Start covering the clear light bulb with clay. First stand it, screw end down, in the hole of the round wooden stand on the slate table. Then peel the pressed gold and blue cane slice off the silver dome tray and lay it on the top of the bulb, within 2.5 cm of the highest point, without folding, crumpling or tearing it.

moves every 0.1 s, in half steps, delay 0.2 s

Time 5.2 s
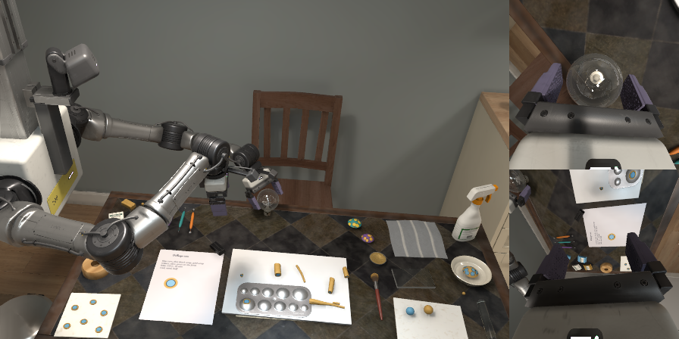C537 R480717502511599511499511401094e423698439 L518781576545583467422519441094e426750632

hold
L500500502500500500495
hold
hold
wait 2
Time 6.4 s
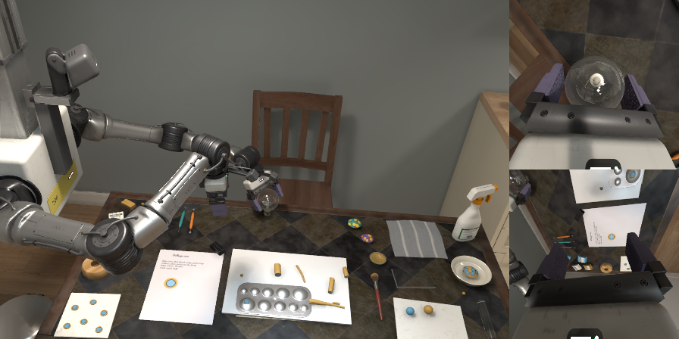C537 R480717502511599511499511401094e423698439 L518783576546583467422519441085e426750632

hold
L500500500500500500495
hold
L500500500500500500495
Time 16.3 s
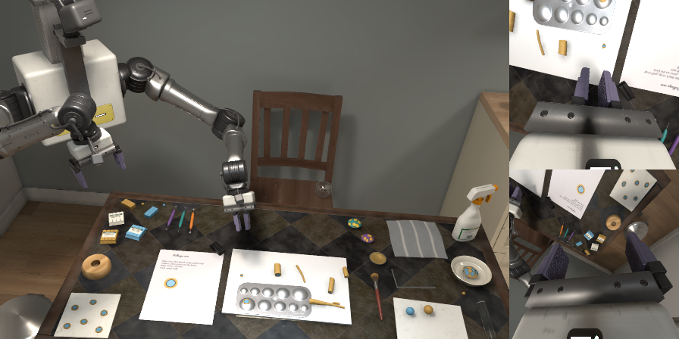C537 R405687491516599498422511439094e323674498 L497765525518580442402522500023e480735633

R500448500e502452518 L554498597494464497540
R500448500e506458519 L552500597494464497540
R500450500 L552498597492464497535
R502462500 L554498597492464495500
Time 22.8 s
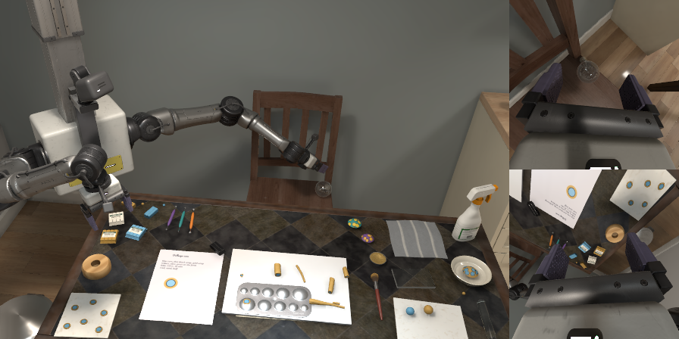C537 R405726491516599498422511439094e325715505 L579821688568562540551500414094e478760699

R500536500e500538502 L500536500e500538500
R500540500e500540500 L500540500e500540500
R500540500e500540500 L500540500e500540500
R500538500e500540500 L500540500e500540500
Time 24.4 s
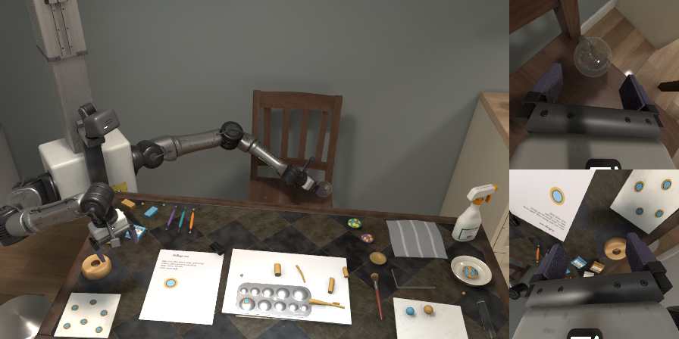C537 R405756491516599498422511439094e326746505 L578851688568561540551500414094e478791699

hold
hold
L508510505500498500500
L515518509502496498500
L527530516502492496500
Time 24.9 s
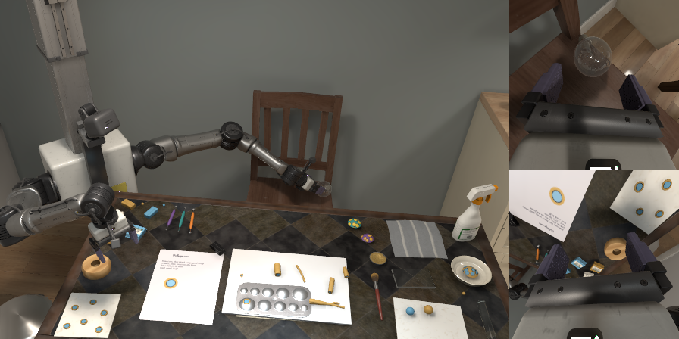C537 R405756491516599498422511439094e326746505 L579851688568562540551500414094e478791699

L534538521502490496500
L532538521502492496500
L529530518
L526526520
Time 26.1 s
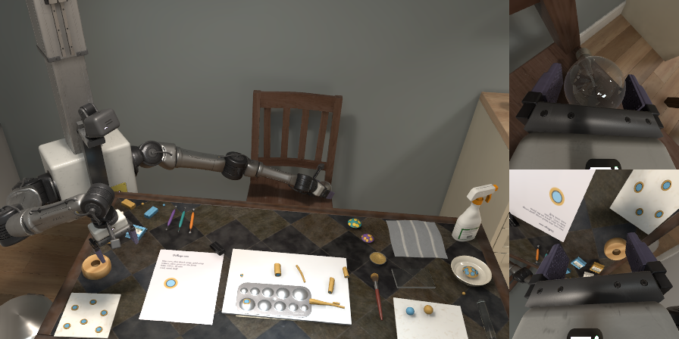C537 R405756491516599498422511439094e326746505 L592865697567559546557500417094e483814674

hold
L500502498
hold
L500500500500500500493
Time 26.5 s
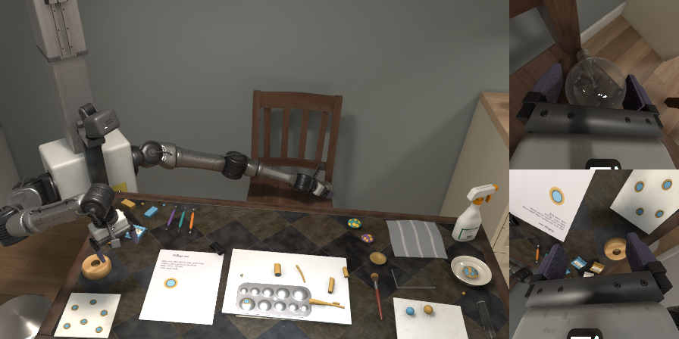C537 R405756491516599498422511439094e326746505 L592865697567559546557500418094e483814675

hold
L500500500500498500493
hold
L500500500500500500500
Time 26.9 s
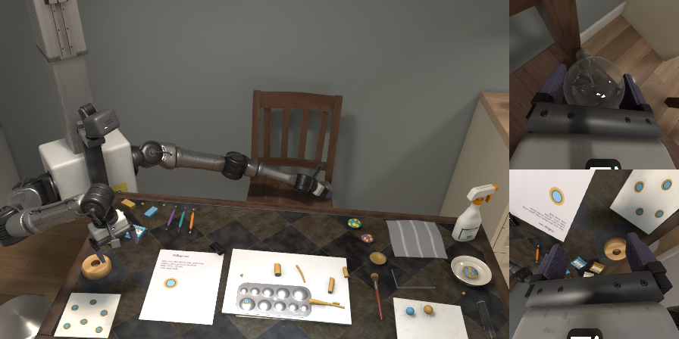C537 R405756491516599498422511439094e326746505 L592865697567559546557500417081e483814675

hold
L500500500500500500493
L500500500500500500504
hold
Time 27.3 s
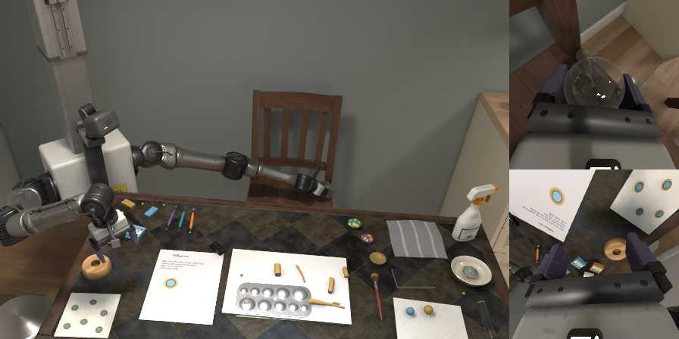C537 R405756491516599498422511439094e326746505 L592865697566559546557500418079e483814674

hold
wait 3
L496494496
L489486491
L481478486
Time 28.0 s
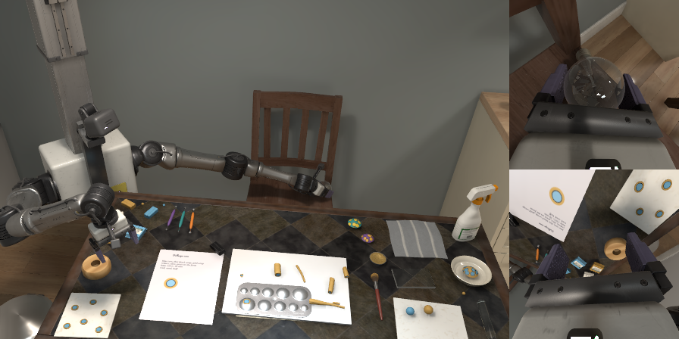C537 R405756491516599498422511439094e326746505 L592865697566559546557500418079e483814674

L477472484
L474470480
L470470473
L461468467
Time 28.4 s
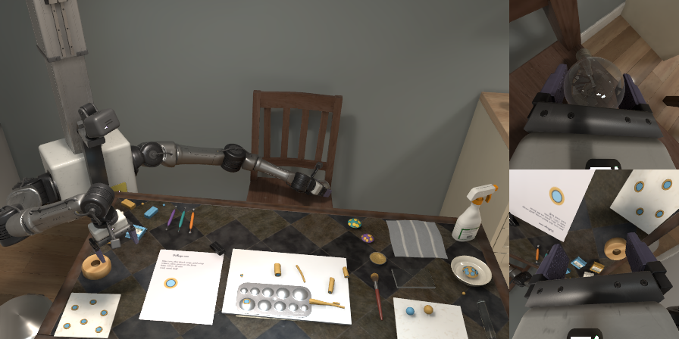C537 R405756491516599498422511439094e326746505 L589861694567558546557500418079e481810686

R500500500 L451466464
L443464461
L439464459
L439464457
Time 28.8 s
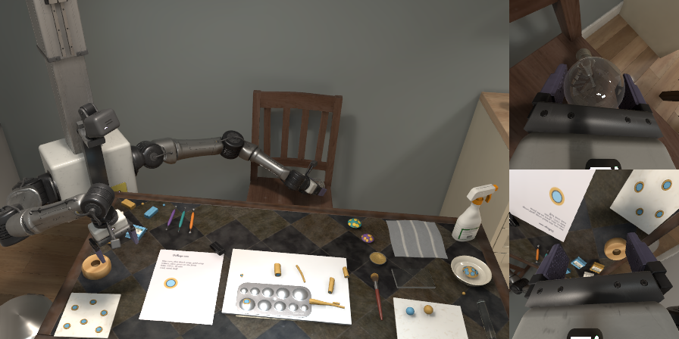C537 R405756491516599498422511439094e326746505 L580854687567558546557500418079e479798696

L440464455
L440466455
L441466457
L447466461e491472511
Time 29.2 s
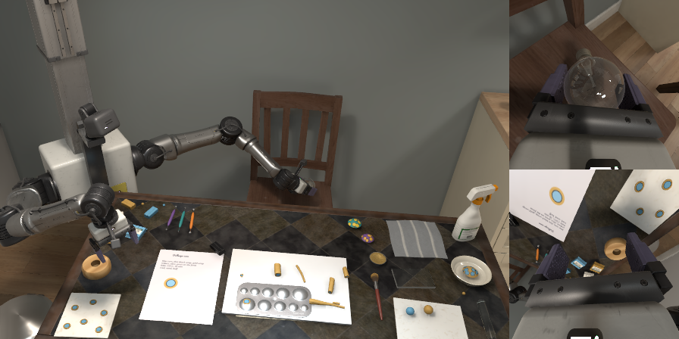C537 R405756491516599498422511439094e326746505 L567846678567559546557500418079e477784701

L453470466
L466478475
L479486484
hold
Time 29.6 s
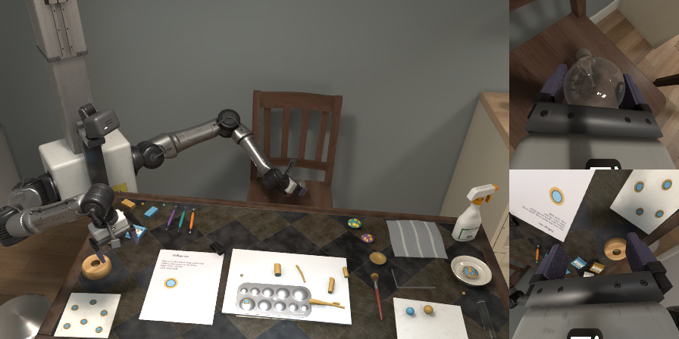C537 R405756491516599498422511439094e326746505 L555839669567559546557500418079e475777703

hold
hold
hold
hold
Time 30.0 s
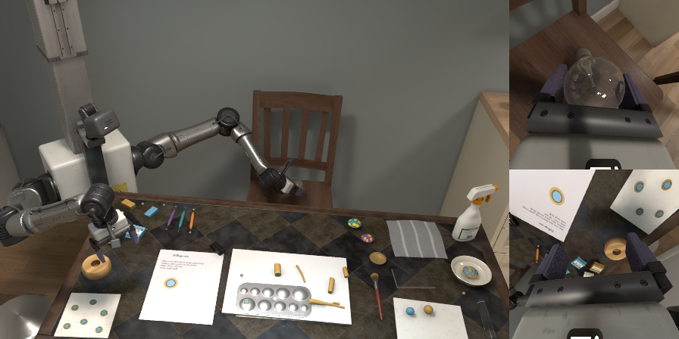C537 R405756491516599498422511439094e326746505 L552837667566559546557500418079e475776703

R500496500 L500496498
R500490500e500490500 L500490500e500490500
R500484500e498482498 L500482500e500482500
R500478500e498476498 L500476500e500476500
R500474500e500472500 L500472500e500472500
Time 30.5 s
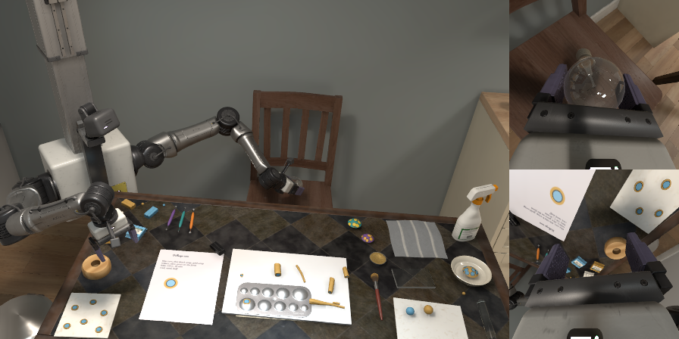C537 R405754491516599498422511439094e326745505 L552836667566559546557500418079e475775703

R500466500e500466500 L500466500e500464500
R500458500e502460500 L500460500e500458500
R502452500e502456502 L500454500e500456500
R502448500e504454504 L500448500e498454502
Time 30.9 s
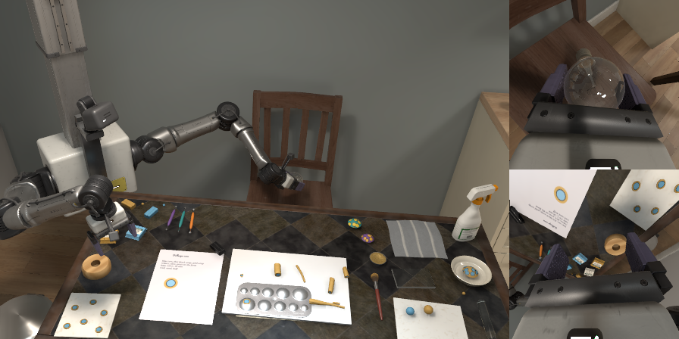C537 R405748491516599498422511439094e325739505 L552829667566559546557500418079e475769703

R500452500e502456502 L500452500e498456502
R500460500e498460500 L500458500e500458500
R500460500e498460500 L500460500e500460500
R500458500e500458500 L500458500e500458500
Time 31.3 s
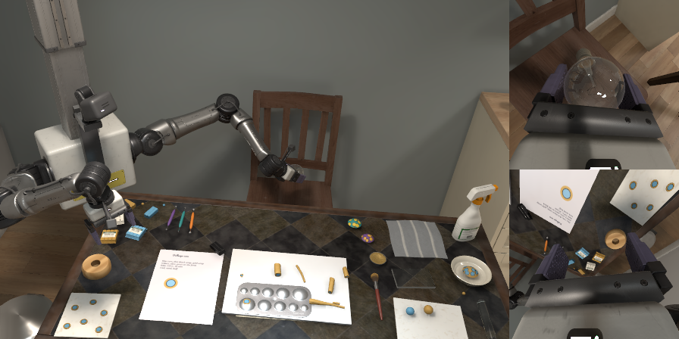C537 R405737491516599498422511439094e326729506 L552819667566559546557500418079e474759704

R500458500e500458500 L500458500e500458500
R500460500e500460500 L500460500e500458500
R500462500e500462500 L500462500e500460500
R500462500e500462500 L500462500e500462500
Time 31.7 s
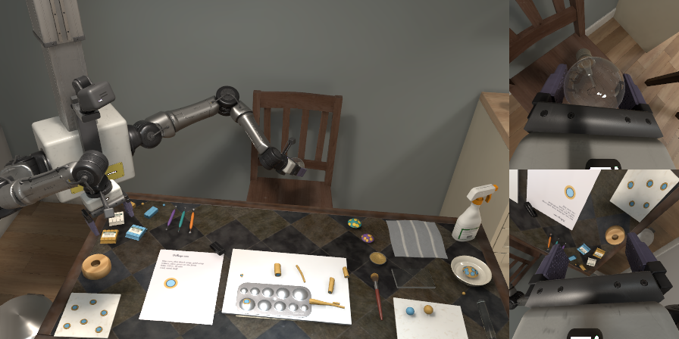C537 R405728491516599498422511439094e326720506 L552810667566559546557500418079e474750704

R500462500e500462500 L500462500e500464500
R500462500e500462500 L500462500e500462500
R500462500e500462500 L500462500e500462500
R500464500e498464498 L500464500e500464500
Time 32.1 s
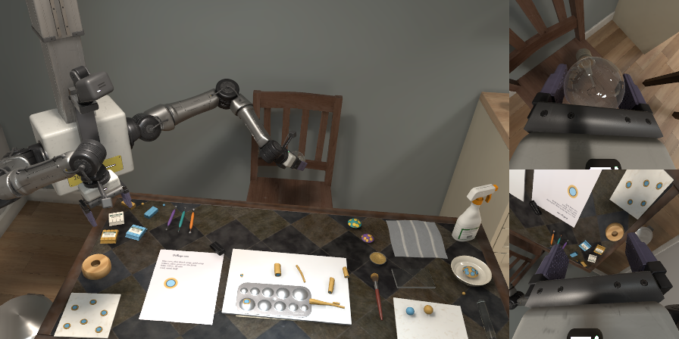C537 R405720491516599498422511439094e326712506 L552801667566559546557500418079e474741704

R500460500e500460498 L500460498e500460500
R500456498e500456500 L500456500e500456500
R500456500e500456500 L500456500e500456500
R500460500e498458500 L500458500e500458500
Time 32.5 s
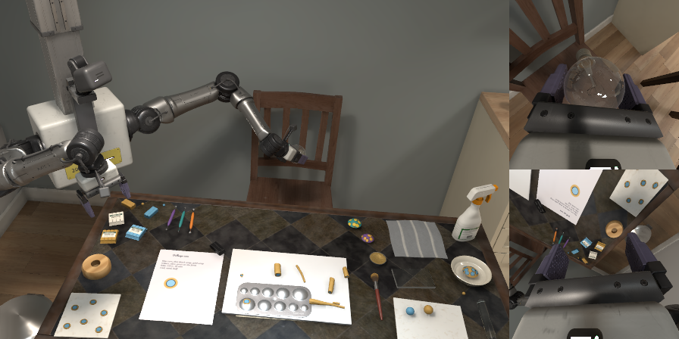C537 R405711491516599498422511439094e326704506 L552793667566559546557500418079e474733704

R500460500e498458500 L500460500e500460500
R500456500e500458500 L500458500e500458500
R500454500e502456500 L500454500e500454500
R500458500e500456500 L500456500e500454500
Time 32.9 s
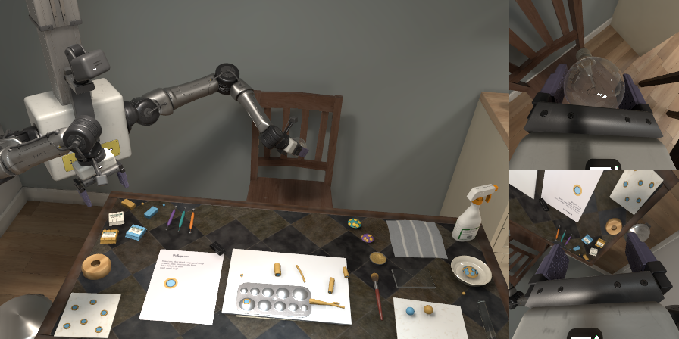C537 R405702491516599498422511439094e326694506 L552784667566559546557500418079e474724704

R500460500e498458500 L500460500e500458500
R500458500e500458500 L500458500e500460500
R500456500e502458500 L500456500e500458500
R500458500e500458500 L500458500e500458500
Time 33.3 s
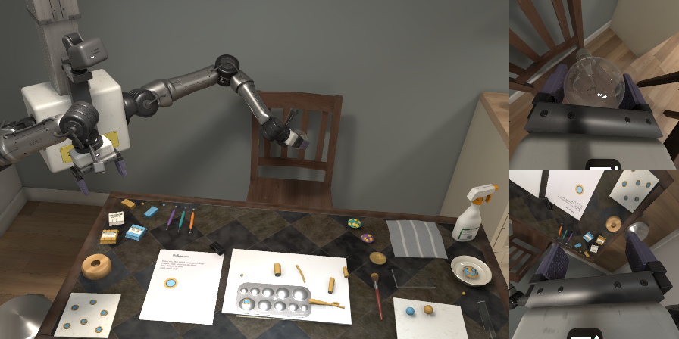C537 R405693491516599498422511439094e326685506 L552774667566559546557500418079e474714704

R500460500e500458500 L500458500e500458500
R500462500e500460500 L500462500e500460500
R500460500e500460500 L500460500e500460500
R500460500e500460500 L500460500e500460500
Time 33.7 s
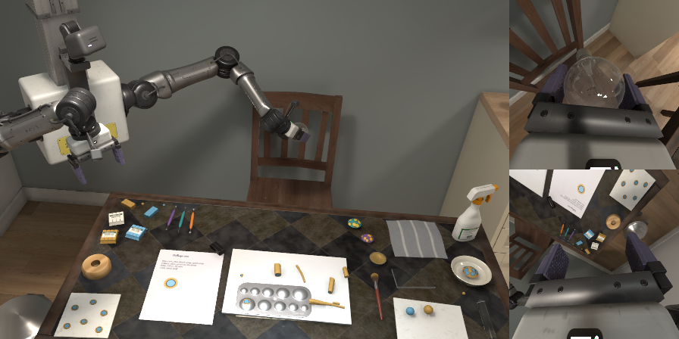C537 R405684491516599498422511439094e326676506 L552765667566559546557500418079e474705704

R500460500e500460500 L500460500e500460500
R500462500e500462500 L500462500e500462500
R500460500e500462500 L500460500e500462500
R500460500e500460500 L500460500e500460500
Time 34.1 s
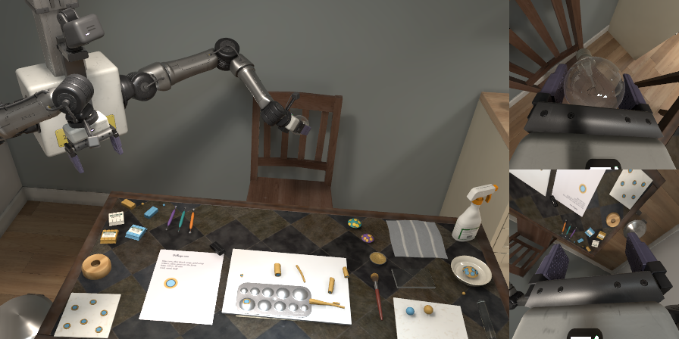C537 R405675491516599498422511439094e326667506 L552757667566559546557500418079e474697704

R500460500e500460500 L500460500e500460500
R500460500e500460500 L500460500e500460500
R500462500e500460500 L500460500e500460500
R502462500e500462500 L502462500e500462500
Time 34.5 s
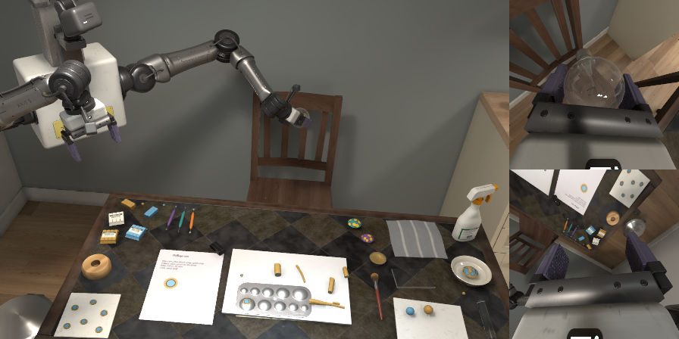C537 R405667491516599498422511439094e326659506 L552748667566559546557500418079e474688704

R500466500e498464498 L502466500e502464498
R500472500e496466496 L500470500e502466498
R500478500e496474496 L498478500e502474498
R500484500e498482498 L500484500e500482500
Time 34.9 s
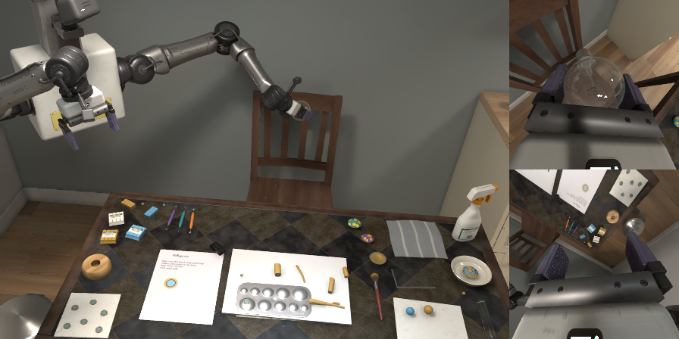C537 R405659491516599498422511439094e326650506 L552740667566559546557500418079e475680703

R500492500 L500492500
hold
hold
hold
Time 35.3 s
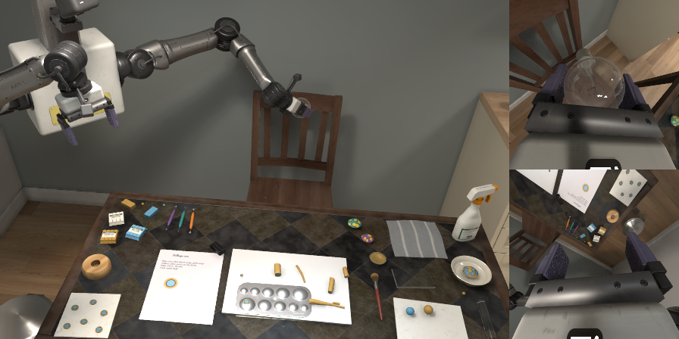C537 R405656491516599498422511439094e325646505 L552738667566559546557500418079e475676703

hold
R500498500
L498498496
L491500487500502504500
L480502470497506508500
L466504451495510512500
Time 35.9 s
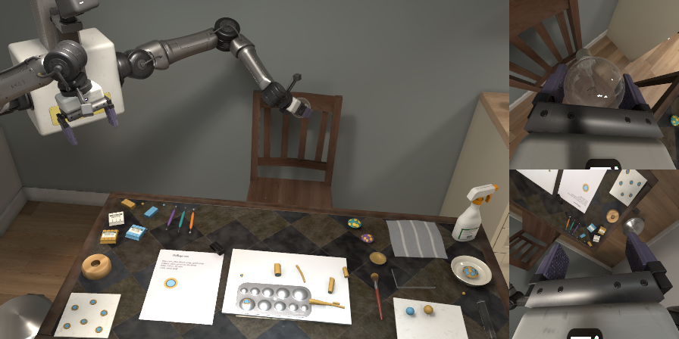C537 R405656491516599498422511439094e326646505 L552738667566559546557500418079e475676703

L452506432493514515500
L443510415490518519500
L438510406490518521500
L434508404490518521500
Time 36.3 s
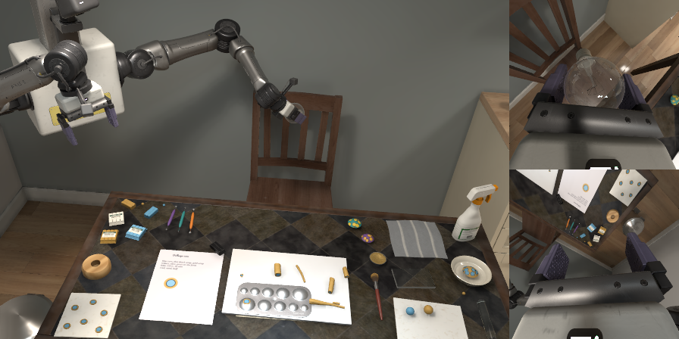C537 R405656491516599498422511439094e326646505 L544739655564567538549502413079e475677703

L434508406490518521500
L436510406490518521500
L434510406490518521500
L432510406488520521500
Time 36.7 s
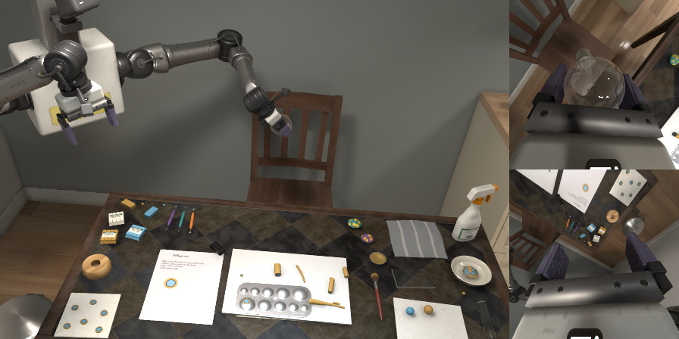C537 R405656491516599498422511439094e326646505 L529741634556579524537502407079e478686700

L430508408488520521500
L427508412490518523500
L423508415490518523500
L417510419490520523500
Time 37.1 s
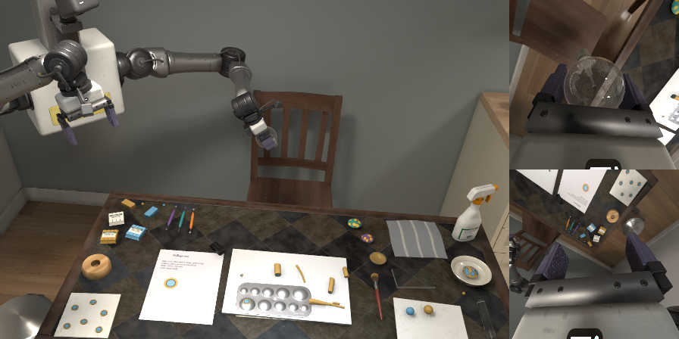C537 R405656491516599498422511439094e326646505 L514743614546588510523499403079e481700692

L414510424490520521500
L410510428490518521500
L407510432490516519500
L403510436491516517500
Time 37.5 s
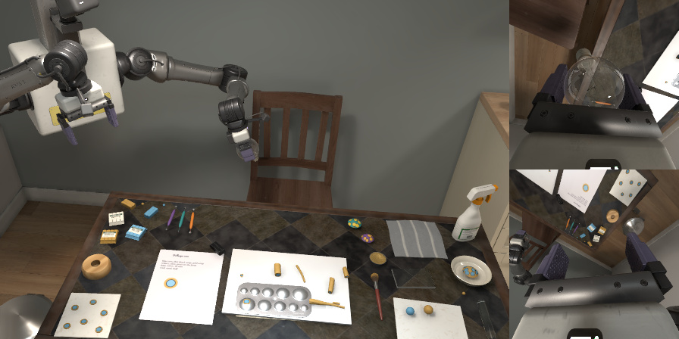C537 R405656491516599498422511439094e326646505 L496745597531595498509495401079e482713680

L401510441492516517500e495540443
L400508447492516519500e500520448
L398508451492514519500e498520448
L395508455492514517500e491532445
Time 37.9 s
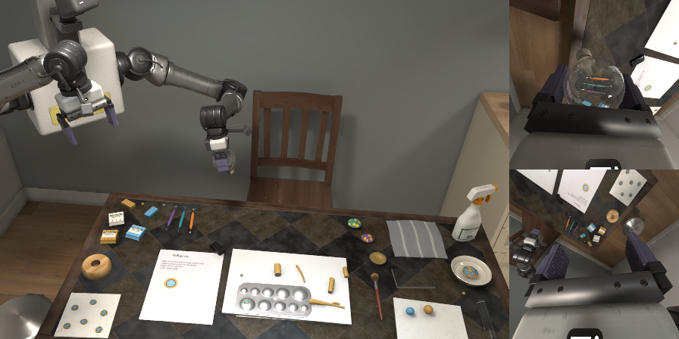C537 R405656491516599498422511439094e326646505 L475747583517598489498489401079e481723668

L391510457492514517500e489530443
L391510459491514517500e493520445
L395508461491516517500e485526443
L393508461492516517500e475538438
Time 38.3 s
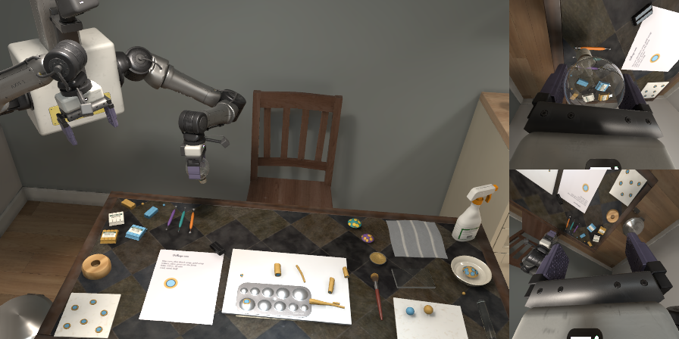C537 R405656491516599498422511439094e326646505 L452749574503598482489483402079e480728656

L391508459492514517500
L391508459492514517500
L399508463492514517500
L410506468493512515500
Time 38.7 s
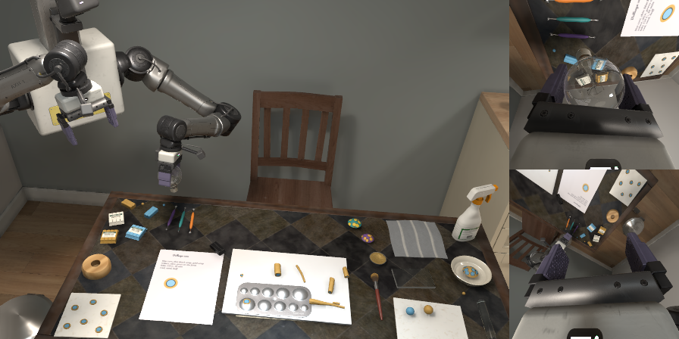C537 R405656491516599498422511439094e326646505 L429750565488597477481475405079e475735642

L430504476495510512500
L453502484495506508500
L475502490498504504500
L490502497
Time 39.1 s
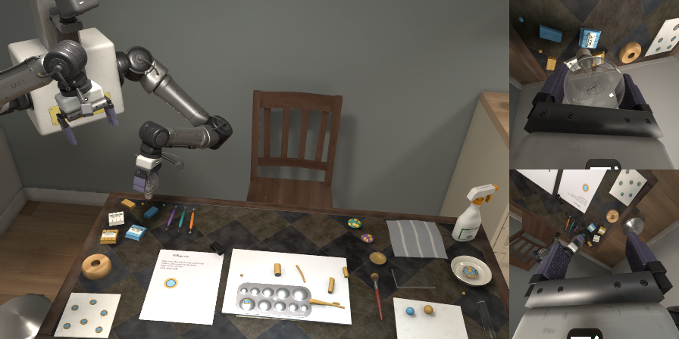C537 R405656491516599498422511439094e326646505 L411752559477594474476469408079e467743630

hold
hold
hold
hold
B502498504
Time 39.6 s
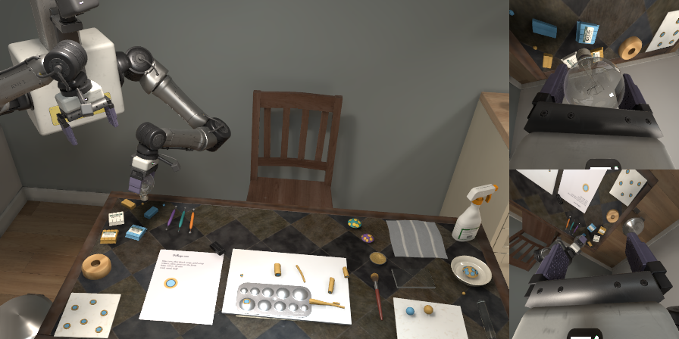C537 R405656491516599498422511439094e326646505 L409752558475593474475468409079e465744628

B506495513
L500498498 B510492524
B514488535
B518484544
B522479553
